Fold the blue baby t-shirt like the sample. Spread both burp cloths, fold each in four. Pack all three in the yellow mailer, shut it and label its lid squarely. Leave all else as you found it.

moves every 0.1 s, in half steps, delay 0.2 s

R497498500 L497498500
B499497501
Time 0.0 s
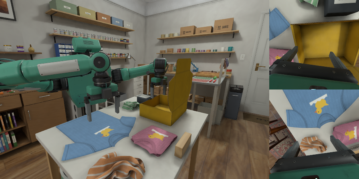C515 R469558375500600501580500560110e377515369 L542562461501600500579500561110e558520552

B495488502
R496498501 B489475505
B484463507
B480453508
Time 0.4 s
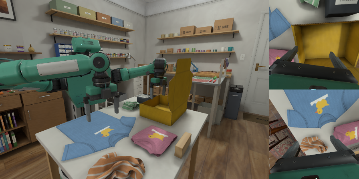C515 R468559375499600501580500560110e376515369 L541563461500600500579500561110e556520552

B477446509
B476442511
B475441511
B476443511
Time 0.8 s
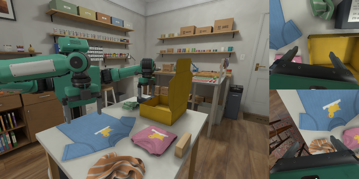C515 R451558371500600501578500562110e359515363 L522562459500600500578500563110e535520550

B478447510
B481455508
L501500502 B485465506
B490477504
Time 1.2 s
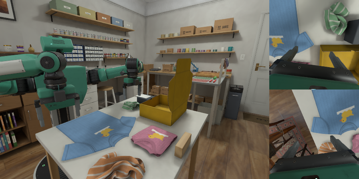C515 R428558366500600501576500565110e339515355 L496562456501600500576500566110e509520548

B496490502
hold
hold
hold
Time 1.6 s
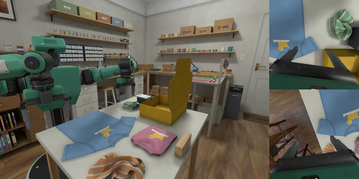C515 R421558363500600501576500566110e330515352 L488562455501600500575500566110e497520547

hold
hold
hold
hold
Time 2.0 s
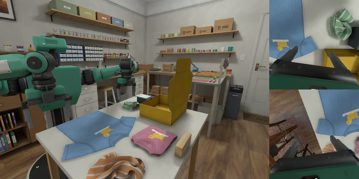C515 R422558364500600501576500565110e330515352 L488562455500600500575500566110e498520547

R497504521500498500495 L498502491500498500494
R497508542500496500489 L496508480500496500489
R497510558500496500500 L496512471500496500500
R498512568500496500495 L497514466500494500494
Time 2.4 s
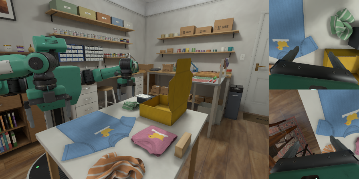C515 R422559365500600501575500566107e331515352 L488563454500600500574500567104e498520546

R499512575500496500500 L496514461500494500500
R499514581500496500494 L496514459500496500495
R497514585500496500500 L496516456499496498500
R496516590500494500495e530496511 L498516454499494498494
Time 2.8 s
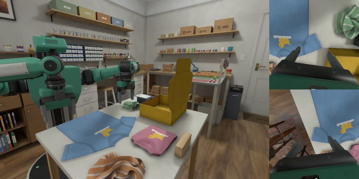C515 R422562381499600500573500568088e334515352 L488566446500600500572500570088e499520539

R498516595e536494514 L496518453500494500500
R497518598502496499494e541494517 L496518453500496500495
R497518600502496499500e550500521 L496520453500496500500
R496518599500496500495e551500522 L498520454499494498494
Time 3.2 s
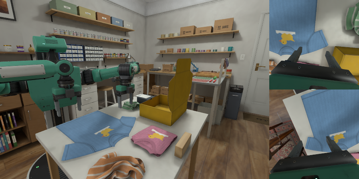C515 R422565400500600500571500571077e340514355 L488570436500600500569500572077e499520530

R497520598500494500500 L497522457499494498500
R499520596500494500494 L499522459500496500495
R499522594 L498520462500496500500
R499522591502496499495 L498520464499494498494
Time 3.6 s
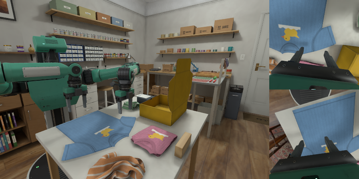C515 R422569419500600500568500573072e351513360 L488574428500600500566500575071e499521520

R498522586502496499500 L501520470499494498500e497506469
R497522582500496500494 L502520475500496500496e496504471
R499524575500496500500 L502522477
R500524567502494499495 L503526482500498500497
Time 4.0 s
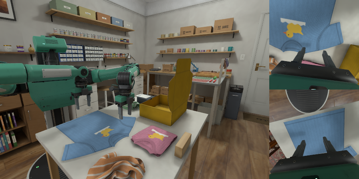C515 R422574440500600500566500575055e363513367 L488580419500600500563500577056e499523512

R499524557502494499500 L503530485499500498500
R499524548 L503530485499500498496
R500528540500498500500 L503530485
R499532535500498500496 L504530486500500500497
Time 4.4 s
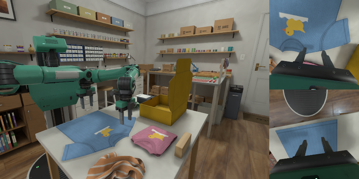C515 R422580454500600500563500578050e373515375 L489586415500600500563500578049e498525508

R501536531 L502528487
R501538528e521516519 L501524489500500500496
R500538527 L501520492
R500536524502500499496 L500514494
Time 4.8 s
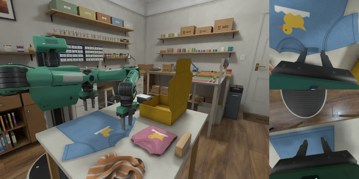C515 R423587461500600500562500578046e380518380 L490593413500600500563500578042e498528505

R500530518 L500506497
R501522513
R498510507 L497498500
R497502503
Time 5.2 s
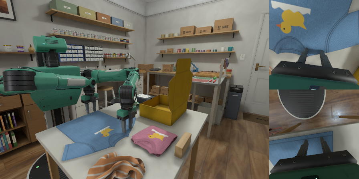C515 R424595466500600500562500578042e384522384 L491596411500600500563500578042e498530503

hold
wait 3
R496498501 L496496501e499494498
R496496501
hold
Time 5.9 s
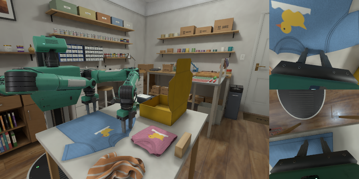C515 R423595466500600501562500578042e384522384 L491596411500600500563500578042e498530503

R497498500
hold
R497500500
R497506500 L497502500
R497512500 L497506500
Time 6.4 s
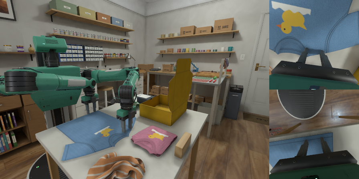C515 R423595466500600501562500578042e384522384 L491595411500600500563500578042e498529503

R498514501 L497508500
R498514501 L496508501
R497508500
L498504501
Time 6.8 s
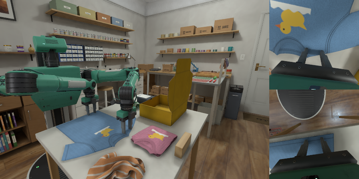C515 R423597466500600501562500578042e385524384 L491597411500600500563500578042e498530503

hold
hold
R497504500498500501492 L498504501500500500492
hold
hold
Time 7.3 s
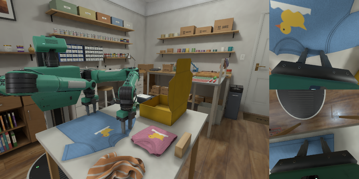C515 R423598466500600501562499578042e385524384 L491597411500600500563500578042e498530503

hold
R497504500500500500493 L498504501502500499492
hold
hold
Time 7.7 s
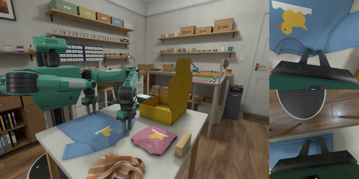C515 R423598466500600500562500578034e385524385 L490597411499600499563501578034e498530503

R497504500500500500492 L498504501500500500493
hold
hold
R497504500500500500493 L498504501502500499493
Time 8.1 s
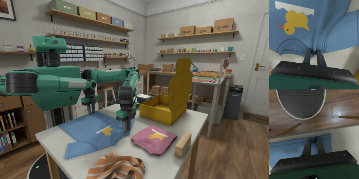C515 R423598466500600500562500578020e385524384 L490597411500600500563501578020e498530503

hold
hold
R497504500498500501494 L500504503500500500495
hold
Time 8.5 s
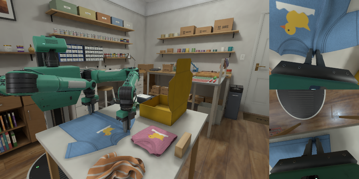C515 R423598466500600501562499578014e385524384 L490597411500600500563500578013e498530503

hold
L498504501
L498504501502500499495
hold
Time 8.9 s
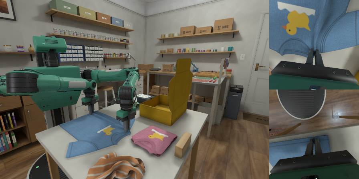C515 R423598466500600500562500578007e385524385 L490597411500600499563501578007e498530503

hold
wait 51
R496494498 L498492501
R497482500 L498480501
R497468500499500498495 L498468501
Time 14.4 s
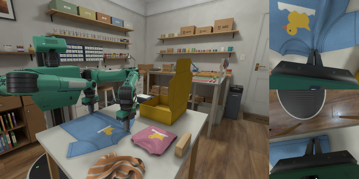C515 R423598466500600500562500578007e385524385 L490597411500600500563500578004e498530503

R496460501 L497460500
R496454501 L497454500
R496454501 L499452498
R498452501 L500454500e496476498
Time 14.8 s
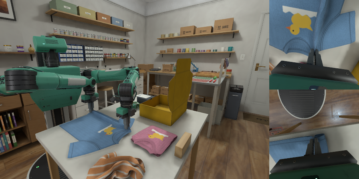C515 R423592466500600499562500578004e384521385 L491591411500600500563500578004e498528504

R498454501 L500454500
R498456501 L497456500
R496462501 L497460500
R496470501 L497470500
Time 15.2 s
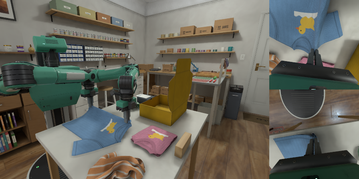C515 R423583466500600499562500578004e383516385 L491582411500600500563500578004e497523504

R497476500 L497476500
R498486501 L497484500
hold
hold
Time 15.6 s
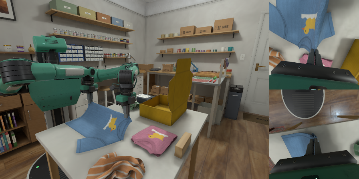C515 R423576466500600499562500578004e382513385 L491575411500600500563500578004e497521504

hold
hold
R497486503503500500500 L501486502
R500472506 L503472503
R501462507 L504460505
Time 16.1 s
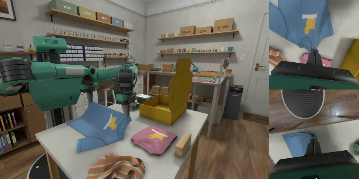C515 R423576467500600499562500578004e382512385 L491575411500600500563500578004e496521504

R502458509e498476510 L504456507
R504452510 L505452509
R504448510 L507448508e494474502
R504446510 L507446508
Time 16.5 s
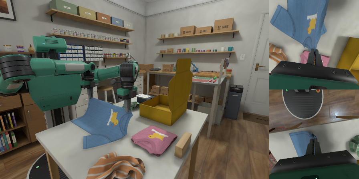C515 R424568468500600500563500578004e381509386 L492567412500600500563500578004e496518505

R505444512 L507442508
R505444512 L506444510
R505444512 L509442511
R506446513 L509444511
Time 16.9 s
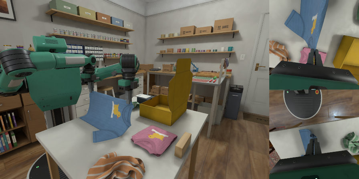C515 R425558470500600500563500578004e381503389 L494557414500600500563500578004e495513506

R506448513 L506446510
R507448515 L508446512
R507446515 L510446515e493478504
R509444519 L512444516e492476507
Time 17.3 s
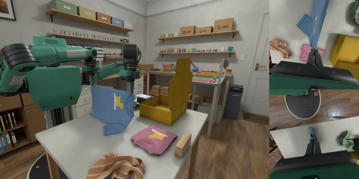C515 R428545472500600500563500578004e381498393 L496544417500600500563500578004e494509507

R511442519e501468531 L513442518e493478504
R513442521e490450538 L513440521e493480504
R513444521e486446542 L513442521e491478505
R511444522e486448542 L513442521e487470506
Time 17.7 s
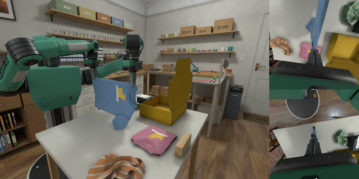C515 R431533476500600500562500578004e382492398 L499532420500600500563500578004e493504509

R511446522e489454542 L514446519e485462507
R511452519e493466538 L513450518e482460507
R510458515 L510456515e481464506
R506466513 L508464512e487474503
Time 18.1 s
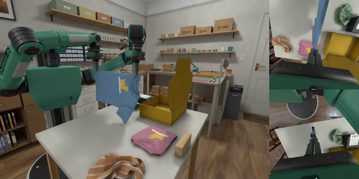C515 R434522481500600500562500578004e378481407 L503521425500600500563500578004e490497511

R505472512e497482524 L505472509
R501484507 L502484506
hold
hold
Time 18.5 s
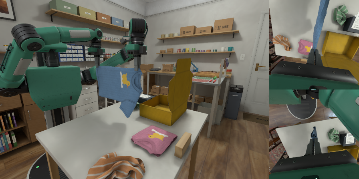C515 R436515483500600500562500578004e378476413 L505514427500600500563500578004e487491513

hold
R497498500
hold
hold
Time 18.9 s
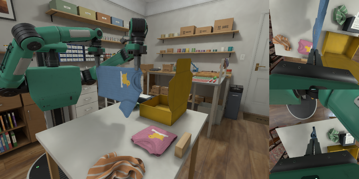C515 R436515483500600500562500578004e377476414 L505514427500600500563500578004e487491513

hold
hold
hold
hold
hold
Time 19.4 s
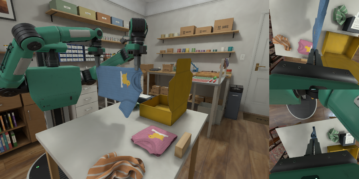C515 R436515483500600500562500578004e377476414 L505514427500600500563500578004e487491513

hold
R488508492502500499500 L491508489502500499500
R481520482503500497500 L483520480503500497500
R475530471505500496500 L475530471505500496500
R472534468505500496500 L472532468503500495500
R470538468505500496500 L470536468503500495500
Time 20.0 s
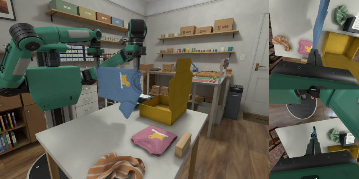C515 R435517482501600501562499578004e376476410 L504516426500600501563499578004e487492511

R468540467506500498500 L468540467503500497500
R467542465504500499500 L469544464503500497500e494508466
R467544462503500497500 L467544462505500496500
R467544462505500496500e473522444 L466542464505500496500
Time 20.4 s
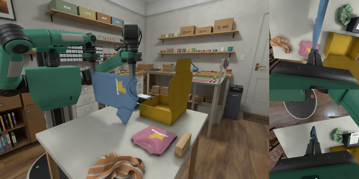C515 R430525475504600504562495578004e372480399 L498524420503600504563495578004e487494506

R464542462505500496500 L464542462503500495500
R464542462506500498500 L467542462503500495500
R467544462506500498500 L467544462505500496500
R466546461507500496500 L467546462505500496500
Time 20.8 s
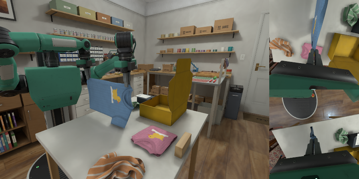C515 R424534467506600507562491578004e366484387 L492533412505600508563491577004e485495498

R465546459506500495500 L466548461506500495500
R463548458506500495500 L463548458506500495500e480514443
R463550458505500496500 L462550456506500495500e476514442
R462552456505500496500 L463550458503500495500
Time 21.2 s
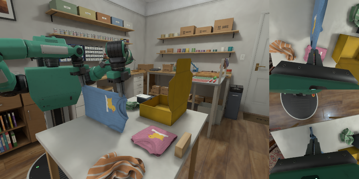C515 R416546458509599512562485577004e359492375 L485545402509599512562485577004e483498488

R462552456506500495500e447542448 L463550458503500495500
R463550458507500496500e443544449 L463552458506500495500
R463548458506500495500e442544455 L462550459506500495500
R463550458505500496500 L463550458505500493500
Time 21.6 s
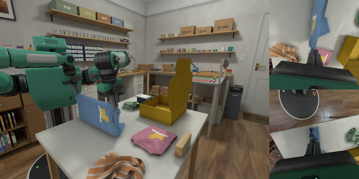C515 R409557449513598516562480576004e349500364 L477556393512598516561480576004e478502477

R463548458505500496500 L465546459503500495500
R465546459506500495500 L465546459505500496500
R466544461506500495500 L467542462506500495500
R467540462506500498500 L469540464505500493500
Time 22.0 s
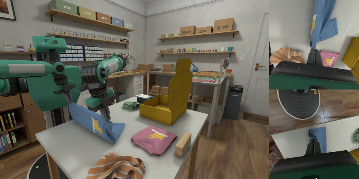C515 R402566441516597519561475575004e337509355 L470565385516597520561475575004e472507465

R470536465506498498500 L470538465503502495500e454528444
R470536465505500496500 L470534465505502496500
R470536465503500497500 L470532465503500497500
R470534465503500497500e433530490 L470534465502500496500
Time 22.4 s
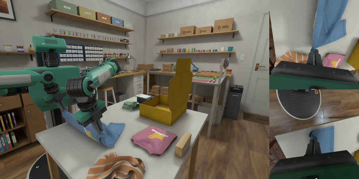C515 R394577431519595524560469574004e323520349 L463576375519595524560469574004e463513454

R470532465 L470534465
R470530465502500499500 L470530465502500496500
R470530465503500497500 L471530467
R471530467503500497500 L472528468503500497500
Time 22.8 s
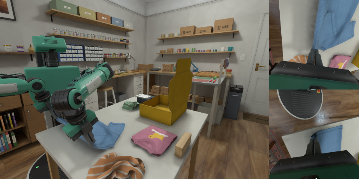C515 R388584423521594526559466573004e309526347 L456583367521594526559466573004e454520445

R474528470503500497500 L475526471
R478524474 L478524474502502496500
R480520477502500499500 L479518476
R486514483502500499500 L478508477499504496500e431554472
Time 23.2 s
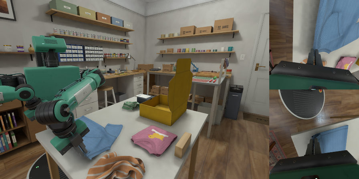C515 R382591416523593529558463572004e295533347 L450590360522593528558464573004e442529437

R488510486503500497500e468508506 L484506485500502497500e443564480
R492506491 L496510501502498499500
L505510512e479528494
L504506510
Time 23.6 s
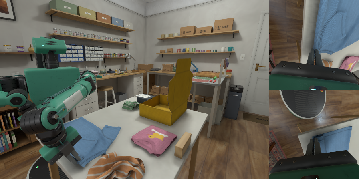C515 R378595411524592530558461572004e286537348 L446593354525593528559462571004e430539432

hold
hold
hold
L500496506502500499500
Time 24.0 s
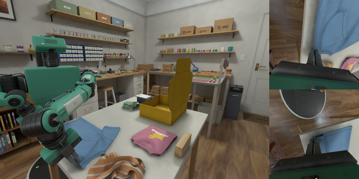C515 R378595411524592530558461572004e285536348 L447594355525592529558462572004e430542432

L500498506
R501498504 L500498506500500500500
R502498506 L500498506
hold
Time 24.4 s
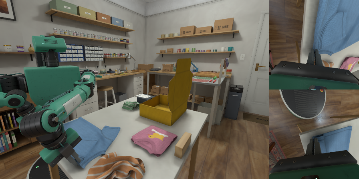C515 R378595411524592530558461572004e285536348 L446594355525592530558461572004e428542432

hold
hold
R500498503500500500510 L500498506500500500510
R500498503500500500508 L501498507500500500508
